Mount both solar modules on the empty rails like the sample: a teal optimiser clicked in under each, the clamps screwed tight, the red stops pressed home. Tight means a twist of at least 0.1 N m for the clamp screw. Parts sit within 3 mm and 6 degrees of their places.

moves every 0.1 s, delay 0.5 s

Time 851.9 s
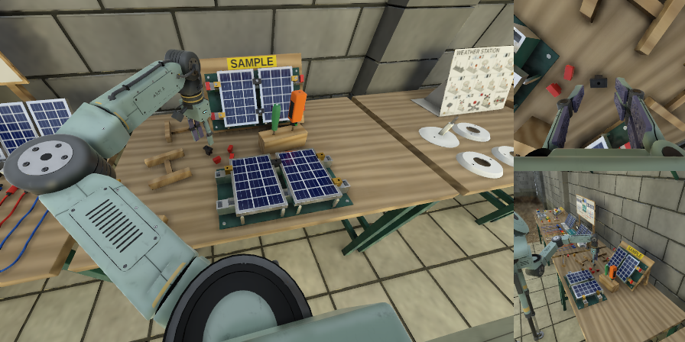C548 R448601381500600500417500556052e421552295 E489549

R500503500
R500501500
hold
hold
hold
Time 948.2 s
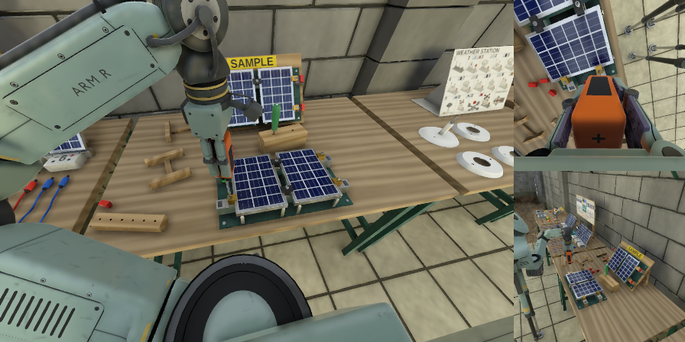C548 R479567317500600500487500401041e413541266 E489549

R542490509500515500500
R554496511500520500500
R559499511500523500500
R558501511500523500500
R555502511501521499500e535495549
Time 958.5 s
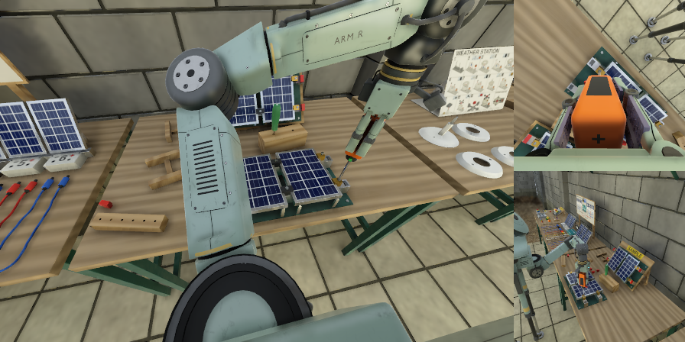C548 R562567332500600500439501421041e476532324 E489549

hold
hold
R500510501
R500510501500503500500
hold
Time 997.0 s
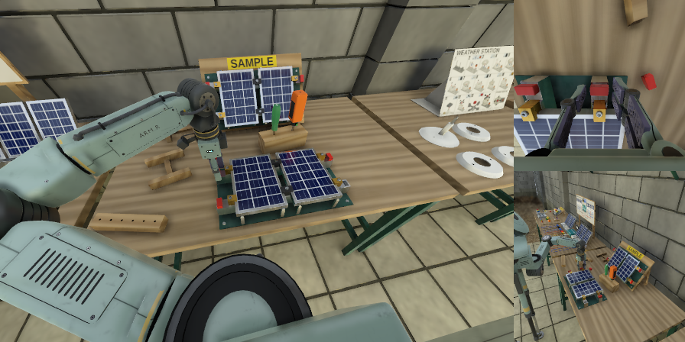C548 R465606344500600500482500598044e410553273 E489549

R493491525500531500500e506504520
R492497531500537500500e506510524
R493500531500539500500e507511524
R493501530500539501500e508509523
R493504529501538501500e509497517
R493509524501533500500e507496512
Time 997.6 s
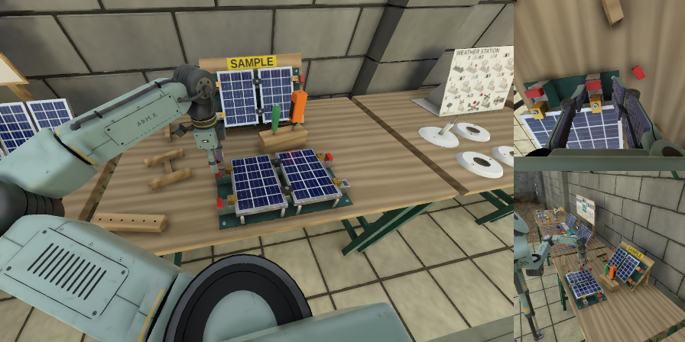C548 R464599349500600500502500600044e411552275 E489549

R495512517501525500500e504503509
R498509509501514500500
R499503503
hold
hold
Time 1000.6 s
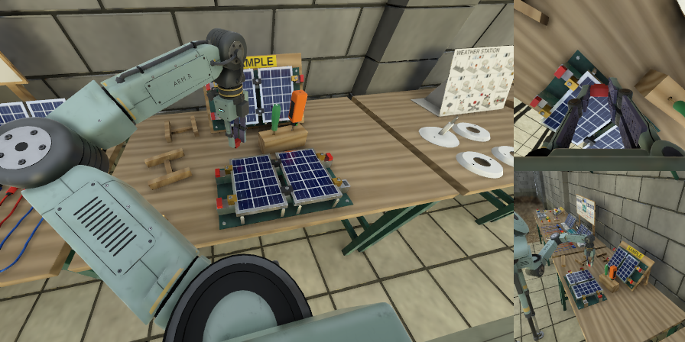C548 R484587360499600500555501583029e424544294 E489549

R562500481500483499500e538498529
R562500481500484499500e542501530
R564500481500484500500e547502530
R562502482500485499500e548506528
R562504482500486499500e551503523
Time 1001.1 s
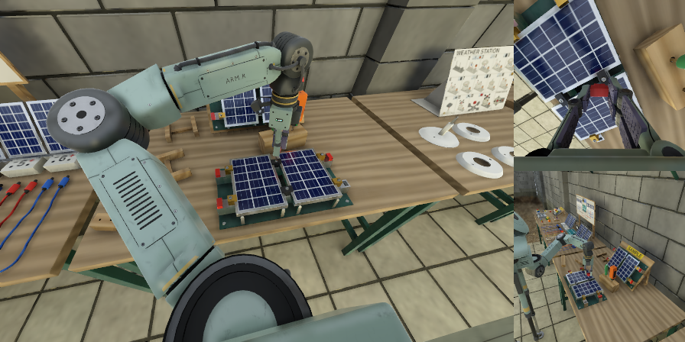C548 R518587350499600500528500596029e437540307 E489549

R559514482500487499500
R550523485500488499500e544515518
R533528491500490499500e528523516
R515528497500494499500e511517509
R505519499500497499500
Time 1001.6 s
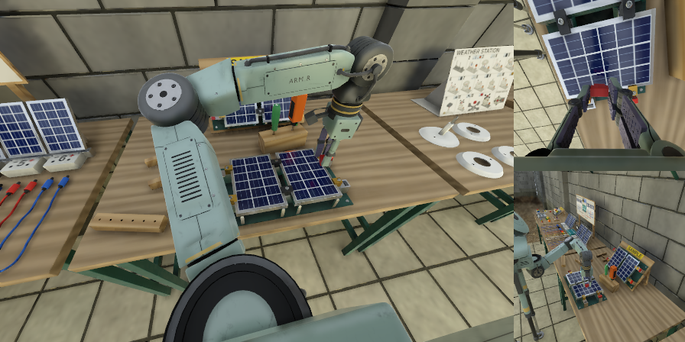C548 R552588339500600500499500600029e461541323 E489549

R501508499
R500502500500499500500
hold
hold
hold
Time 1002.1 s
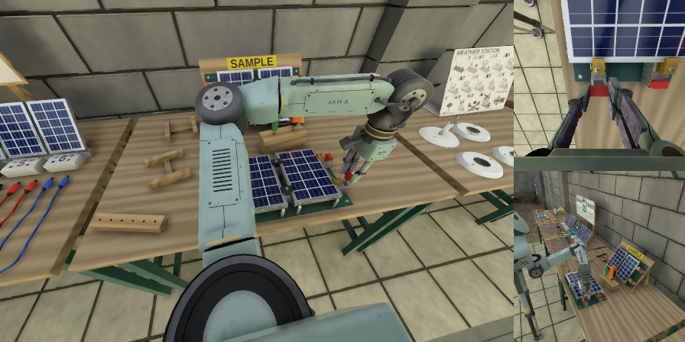C548 R570600333500600500482500598029e480547331 E489549

hold
R499504500
R499508500
R499510500
R499509500
R499510500
R499511500
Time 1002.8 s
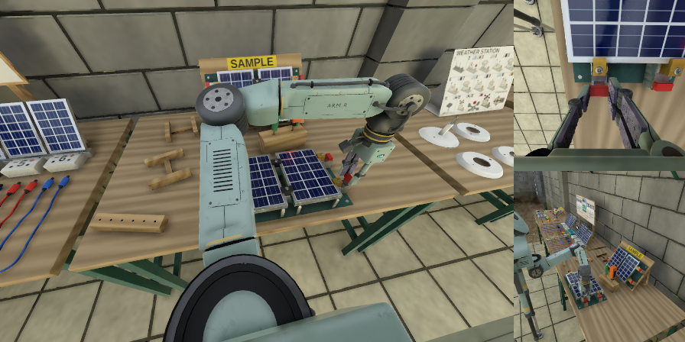C548 R570601333500600500481500598029e481548331 E489549

R499512500
R499515500
R499517500
R499519501
hold
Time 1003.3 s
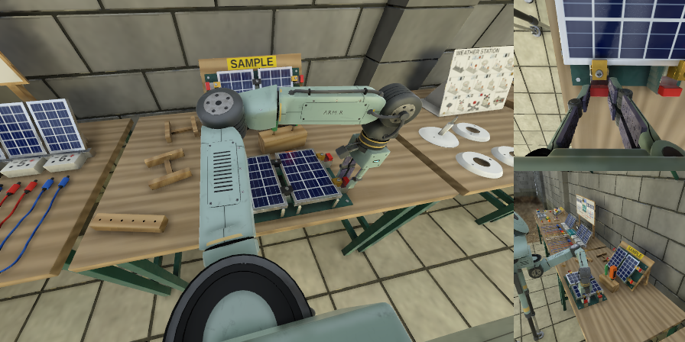C548 R570606333500600500481500598029e480551332 E489549

R499517501500499501500
R499512501
R499507501e499499499
R499502501e500497499
R499499501e500497499
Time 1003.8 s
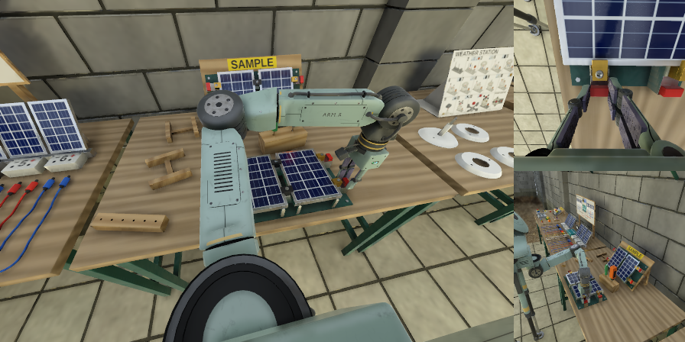C548 R571607334501600500481500598029e480552333 E489549

R499498501
hold
hold
R499499501500500500515
R499500501
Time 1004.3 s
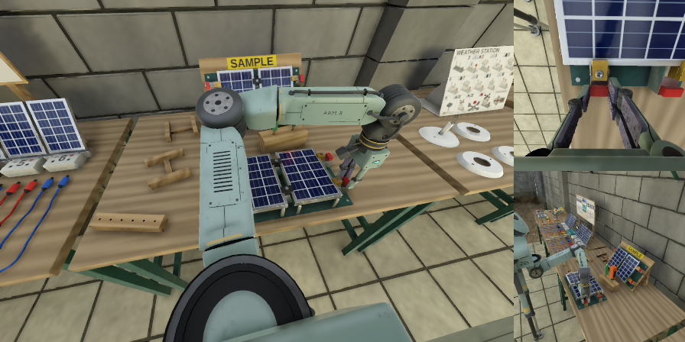C548 R570606333501600500481500598029e480550332 E489549

hold
hold
hold
hold
hold
hold
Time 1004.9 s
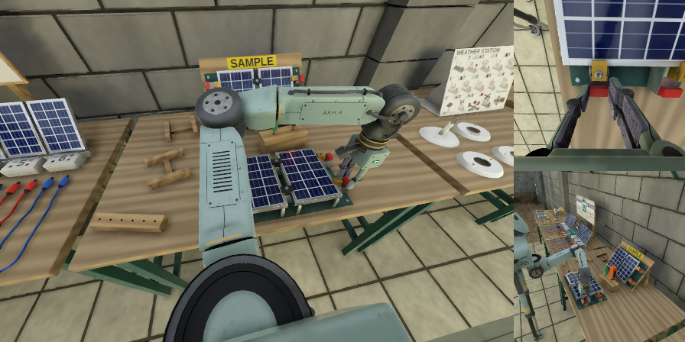C548 R570606334501600500481500598035e479550332 E489549

R500484499
R500466499500500500526
R499449494e503475492
R496443486e502470489
R493447474e498471487
R490459464e495477488
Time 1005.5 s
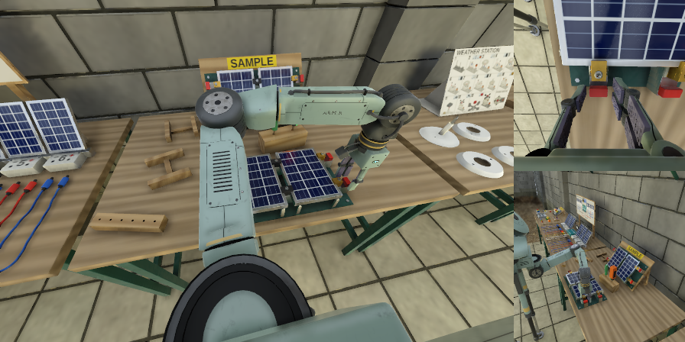C548 R570606334500600500481500598044e480550332 E489549

R490474468e495484491
R493485479
R497494489
R499498496499500501500
hold
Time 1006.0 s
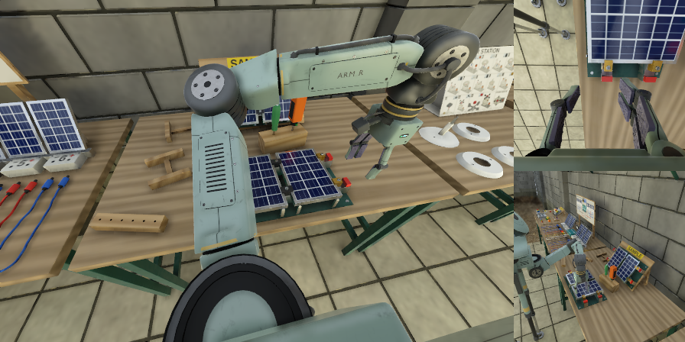C548 R568579325501600501481500598069e480538327 E489549

hold
hold
hold
hold
hold
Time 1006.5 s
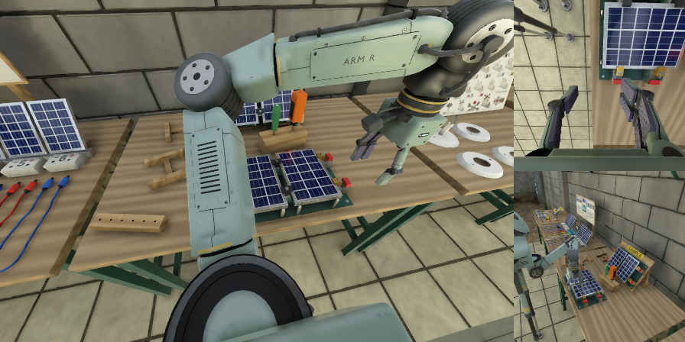C548 R565573317500600500481500598070e478534325 E489549

hold
hold
hold
hold
hold
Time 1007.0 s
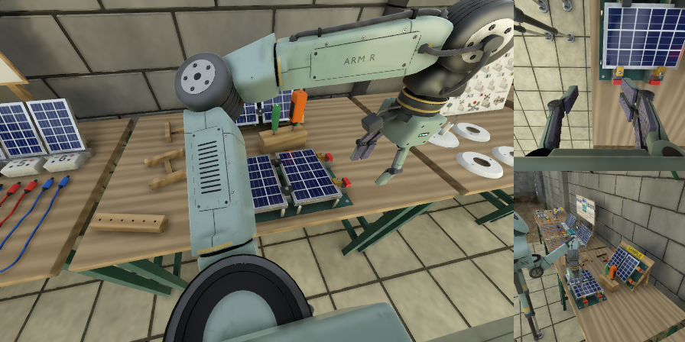C548 R565573317500600500481500598070e478534325 E489549

hold
hold
hold
hold
hold
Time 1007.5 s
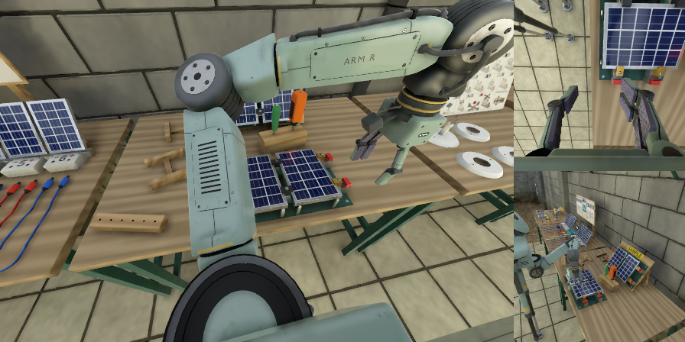C548 R565573317500600500481500598070e478534325 E489549

done
